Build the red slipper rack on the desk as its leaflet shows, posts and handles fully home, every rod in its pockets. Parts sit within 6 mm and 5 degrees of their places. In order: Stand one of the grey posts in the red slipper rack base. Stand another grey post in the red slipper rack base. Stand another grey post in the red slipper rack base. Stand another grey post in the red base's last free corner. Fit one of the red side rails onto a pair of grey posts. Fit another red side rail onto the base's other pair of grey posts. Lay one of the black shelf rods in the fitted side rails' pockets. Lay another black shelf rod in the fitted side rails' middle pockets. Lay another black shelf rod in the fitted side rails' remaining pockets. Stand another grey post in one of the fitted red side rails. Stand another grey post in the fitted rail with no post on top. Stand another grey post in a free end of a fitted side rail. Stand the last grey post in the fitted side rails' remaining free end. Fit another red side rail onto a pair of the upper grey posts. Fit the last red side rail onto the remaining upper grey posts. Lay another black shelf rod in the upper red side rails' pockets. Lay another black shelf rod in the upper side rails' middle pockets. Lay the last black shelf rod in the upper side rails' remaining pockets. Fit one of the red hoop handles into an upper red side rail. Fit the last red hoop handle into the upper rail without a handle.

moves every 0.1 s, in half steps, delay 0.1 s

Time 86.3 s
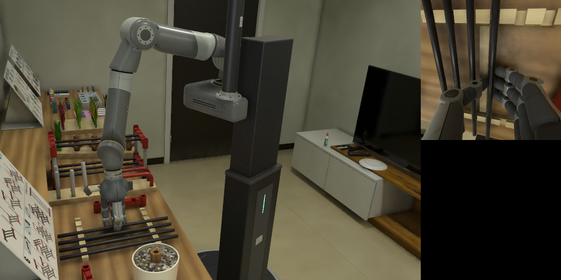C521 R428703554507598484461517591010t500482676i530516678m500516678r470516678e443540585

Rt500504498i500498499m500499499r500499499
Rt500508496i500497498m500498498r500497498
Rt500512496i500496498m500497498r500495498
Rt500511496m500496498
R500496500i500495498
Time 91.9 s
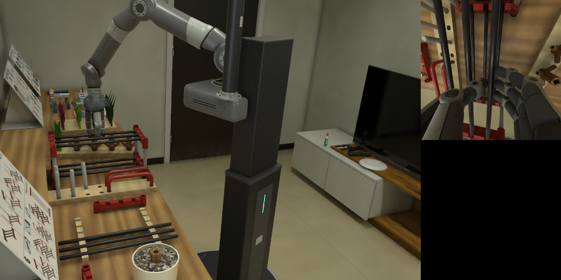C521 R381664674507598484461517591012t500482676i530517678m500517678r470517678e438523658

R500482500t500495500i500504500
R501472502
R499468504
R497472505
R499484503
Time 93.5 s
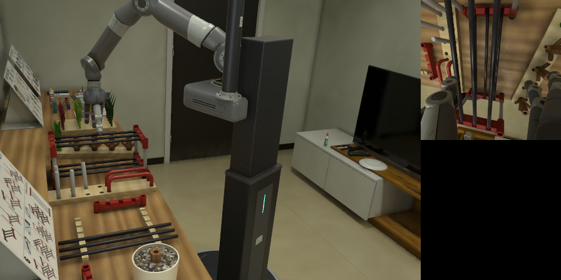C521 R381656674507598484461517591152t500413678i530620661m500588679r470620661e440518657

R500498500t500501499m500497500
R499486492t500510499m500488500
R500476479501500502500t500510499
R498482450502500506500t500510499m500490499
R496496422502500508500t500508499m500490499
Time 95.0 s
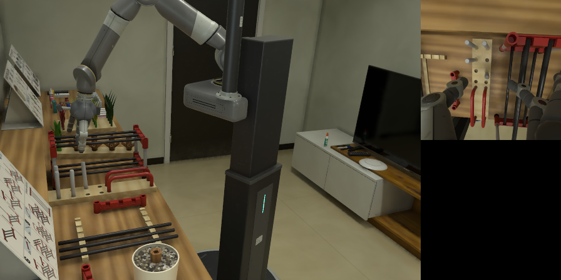C521 R377655620486598489461504592081t500440676i530625657m500544678r470625657e444507626

R497528419501500508500t500509500m500488500
R496548436501500508500t500512500m500488500
R497550465502500506500t500512500m500495500
R498540488501500504500t500512500m500495500
R500520500t500512500m500497500
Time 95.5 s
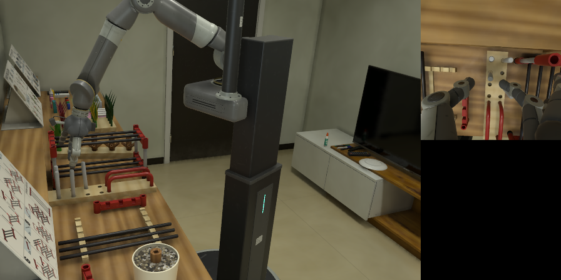C521 R375664601479597491461500592049t500455676i530625657m500527678r470625657e443513613

R503506501t500512500m500497500
Rt500512500
Rt500502499i500499501m500495499r500499501
Rt500504500i500500501m500499500r500500499
R501502502t500503499m500497499r500499500
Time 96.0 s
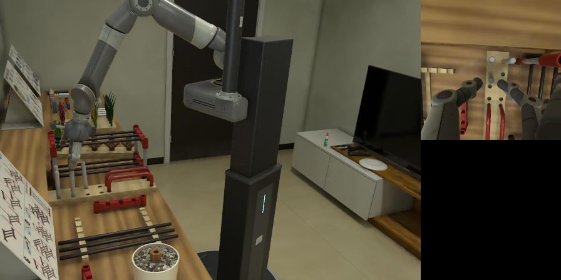C521 R375667600478597491461500592030t500470676i530624657m500523678r470625657e441515613

R501518502t500503500m500502500r500501499
R501534502m500498499r500501500
R501542502t500504499i500496504m500493498r500497503
R501540502t500501500i500500499m500499500r500499501
R500522500t500501500i500501499m500504501
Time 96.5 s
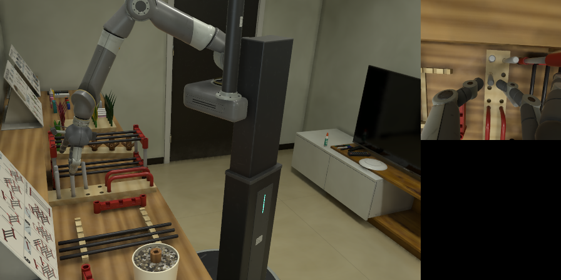C521 R376673601478597491461500592024t500473676i530624658m500520677r470624657e439520614

Rm500506502r500502498
hold
hold
Rt500503500m500496500
Rt500504500m500495500
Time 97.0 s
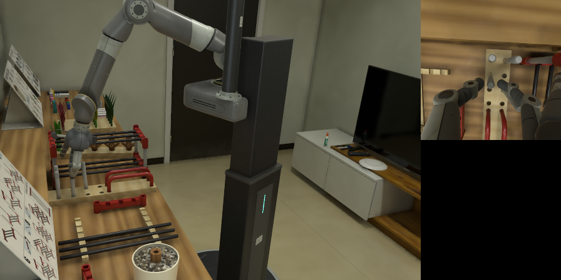C521 R376676601478597491461500592027t500474675i530625657m500524678r470625657e438522614

R500500500m500495500
Rt500504500m500495500
Rt500504501m500495500
Rt500504501m500495500
Rt500505500m500494500
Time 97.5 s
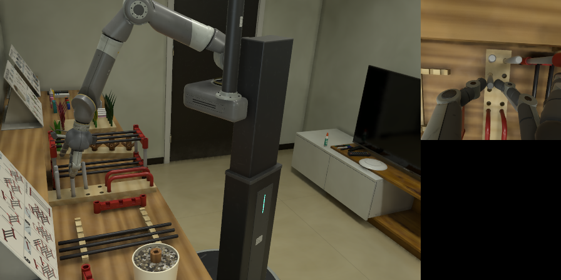C521 R375676601478597491461500592014t500479676i530625657m500516678r470625657e438522614

Rt500503498i500499501m500494497r500499501
Rt500506497i500494505m500488495r500494505
Rt500510495i500493506m500484492r500493506
R500496500t500510496i500492506r500492506
R500472500t500510496i500492506m500484493r500492506
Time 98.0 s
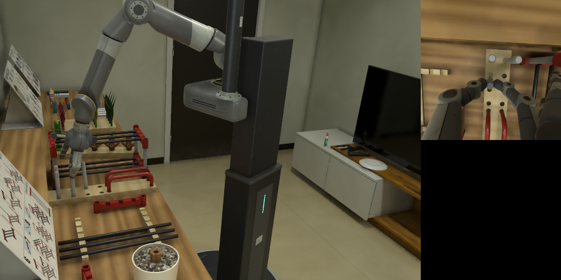C521 R375676601478597491461500592011t500481675i530619662m500514678r470619661e438522614

R501444502i500492506r500492506
R499418504i500492505r500492505
R494404508i500492505r500492505
R487400519i500492505r500492505
R483404526i500492505r500492505
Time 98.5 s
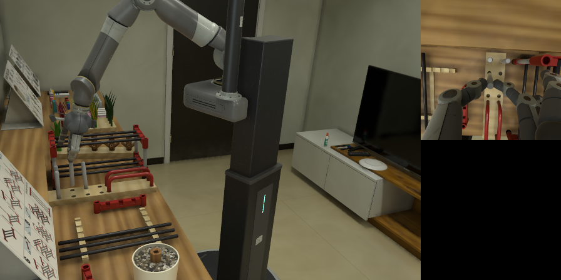C521 R375657602478597491461500592011t500481675i530607670m500514678r470607670e444510614

R474410538i500492504m500484494r500492504
R467418548r500493504
R461430561i500496502r500494503
R453440570i500496502
R449452576
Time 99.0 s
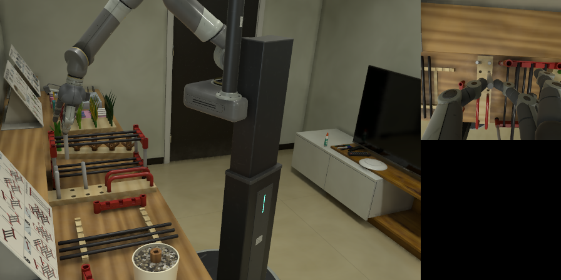C521 R366635615478597491461500592011t500481675i530597675m500514678r470596676e452498619

R446462579
R446472581
R445478583
R445480583
R443480584
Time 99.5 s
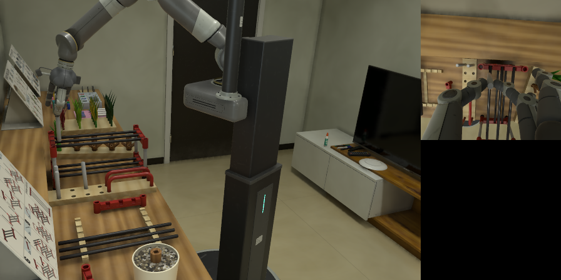C521 R351626637478597491461500592011t500481675i530595677m500514678r470595676e448502630

R445480583
R445482583
R446484581
R451492575
R467510548
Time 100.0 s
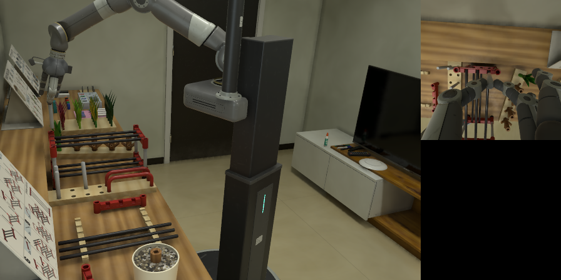C521 R336621659479597491461500592011t500481675i530595677m500514678r470595676e440513642

R488526521
R499520503
hold
R500500500
hold
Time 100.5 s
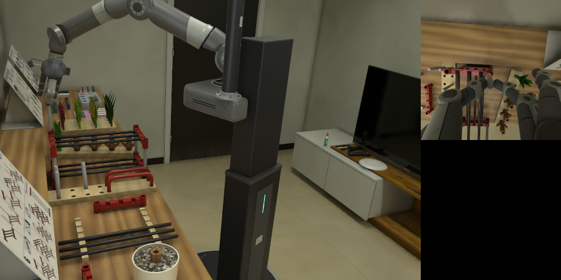C521 R333625664478597491461500592011t500481675i530595677m500514678r470595676e436520646

R500502500
R500510500504500501500
R501522502507500502500
R501528502
R500526500
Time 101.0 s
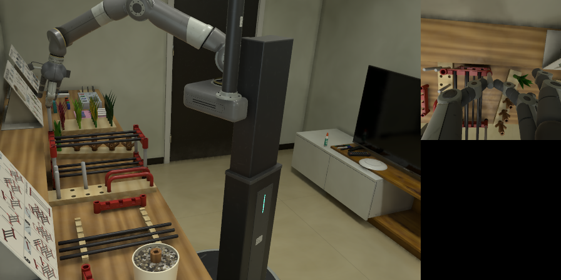C521 R333628664478597494461497592011t500481675i530595677m500514678r470595676e436521645

R500524500
R500524500
R500516500
hold
hold
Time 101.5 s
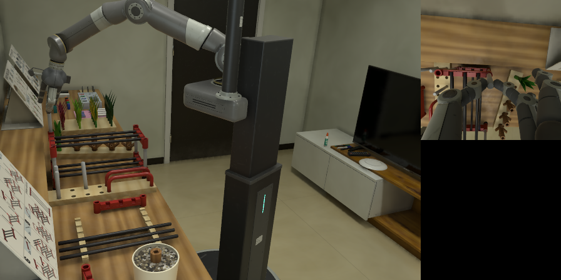C521 R333633664477597494461497592010t500481675i530594677m500515678r470595676e435524645

hold
R500502500t500507498m500488495
R500504500t500502499m500496498
Rt500499500m500501500
R500500500t500498500m500502500
R500496500t500497500m500503500
R500490500t500496500m500504500
R502474499t500494500i500515492m500507500r500514492
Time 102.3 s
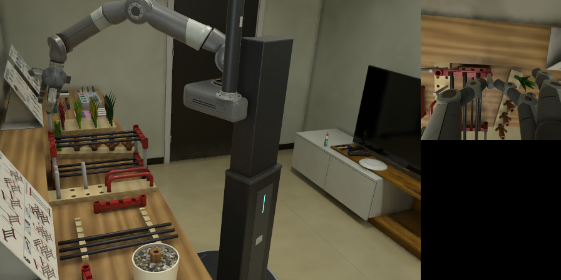C521 R333633664477597494461497592016t500479675i530594677m500517678r470595676e435524645

R504460492502496499500t500497500i500522487r500519489
R514460466503490497500i500522486r500520488
R527470434504486494500t500499500i500515489r500516488
R537490412504484494500i500509493r500511492
R541510405506482494500i500506495r500507494
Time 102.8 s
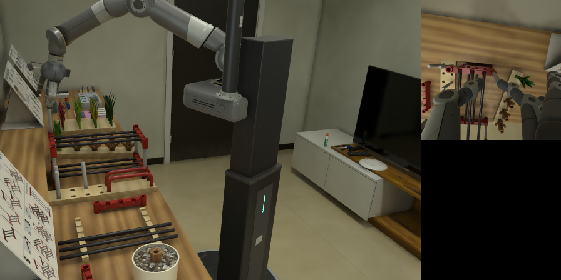C521 R336625657479598494455496589027t500474675i530619662m500524678r470617663e438517641

R542520404506480492500
R542520402506478492500
R541520400506478492500r500501499
R541520400506478492500
R540522403504478492500
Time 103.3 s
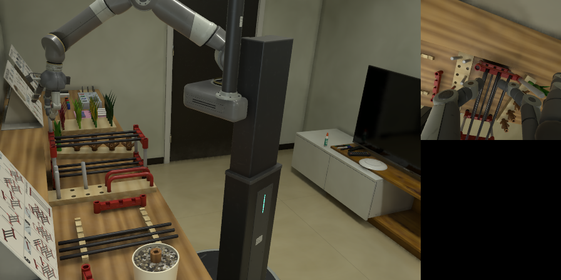C521 R347630630486599497438494578027t500474675i530624657m500524678r470624657e442510627

R541528405503478491500
R538540410503478491500
R536556417504478492500
R530574429504480492500
R524586444502480493500
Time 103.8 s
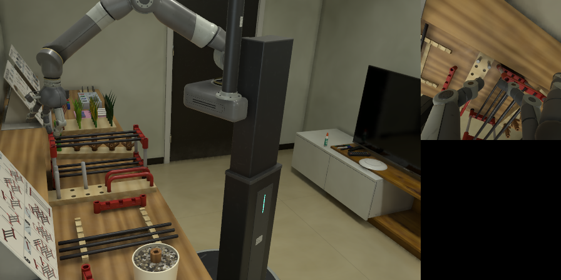C521 R358639605494600499423496563027t500474675i530624657m500524678r470624657e442513614

R515594462502482493500
R508594479501486496500
R505578490499492498500
R503552497500496500500
R500524500
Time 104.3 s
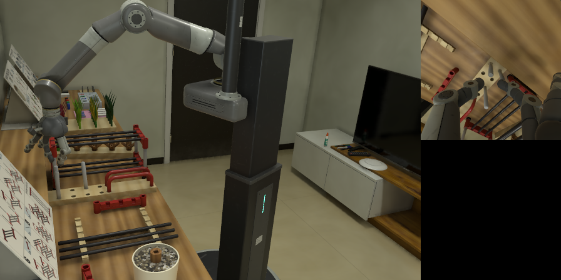C521 R362664595500600500414500552027t500474675i530624657m500524678r470624657e436530608

hold
R501498502
hold
R501502502
R500518500
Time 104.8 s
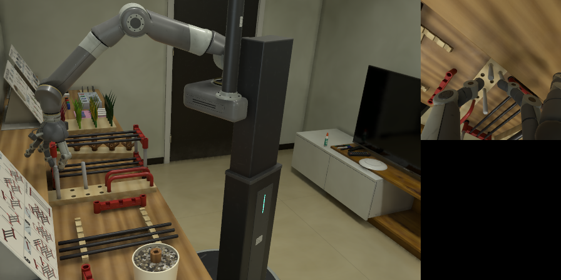C521 R362667595500600500414500551027t500474675i530624657m500524678r470624657e435532608

R500534500
R499542503
R501540502
R501524502
hold
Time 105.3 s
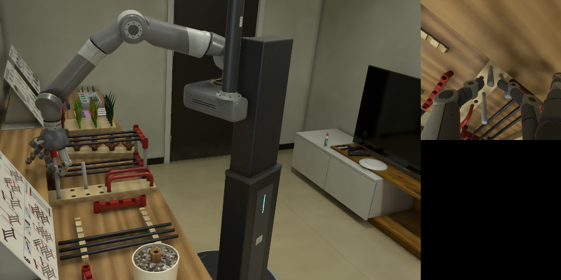C521 R362675595500600500414500551027t500474675i530624657m500524678r470624657e433538608

R500498500
hold
Rt500503500m500495500
Rt500504500
Rm500495500
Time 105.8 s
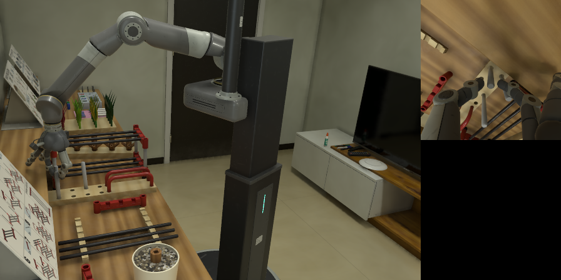C521 R362676595500600500414500551026t500474675i530624657m500523678r470624657e433539608

Rt500504501m500495500
Rt500504501m500495500
Rt500505500m500495500
Rt500506500m500494500
Rt500503499m500495498r500499501
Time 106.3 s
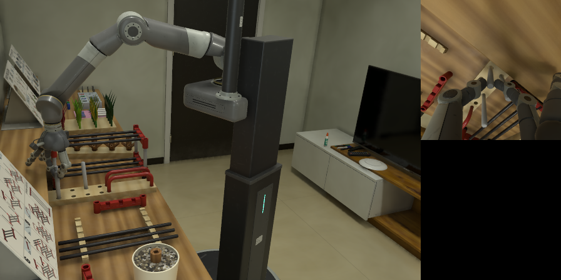C521 R362676595500600500414500551013t500480676i530624657m500516679r470624657e433539608

Rt500506497i500497503m500489495r500495505
Rt500510495i500493506m500483492r500493506
R500496500i500493506r500493506
R500472500t500511496i500492506m500483493r500492506
R501442502i500492506r500492506
R504414505i500492506r500492506
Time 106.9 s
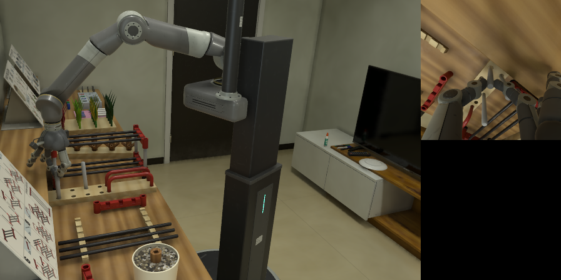C521 R362674595500600500414500551010t500481676i530617664m500515678r470616664e434537608

R508400512499500498500i500492505r500492505e527426504
R511396522i500494504r500493504
R519400534
R529408550i500495503r500494503
R535418562i500497502r500494503
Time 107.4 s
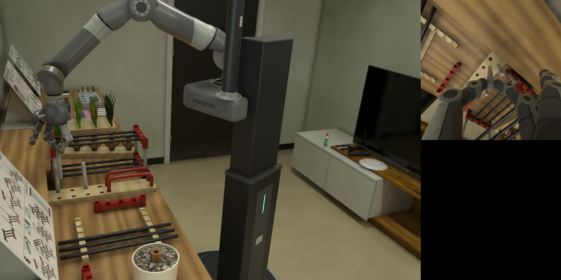C521 R365648600499600500414499551010t500481676i530606671m500515678r470605672e441516611

R541434573
R546450582i500499500r500495502
R548464590
R551474593r500496502
R552480595i500497501r500498501
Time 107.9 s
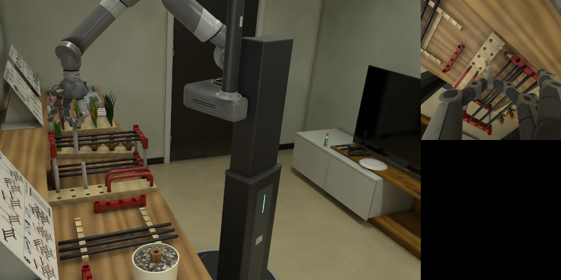C521 R376631620499600500414500551010t500481676i530602673m500515678r470597675e452498622

R552486595i500495502
R552488595
R552486595i500495502
R552486595502500499500
R554486594
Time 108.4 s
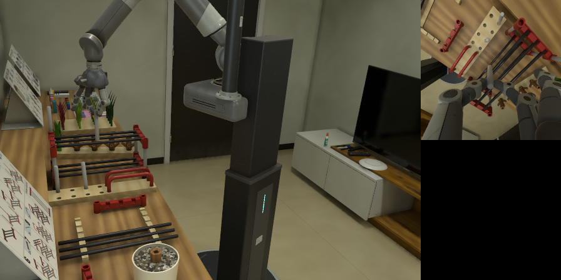C521 R390627646500600500414500551010t500481676i530597675m500515678r470595676e460488635

R552486595
R552488595
R552488595
R551486593
R551486593
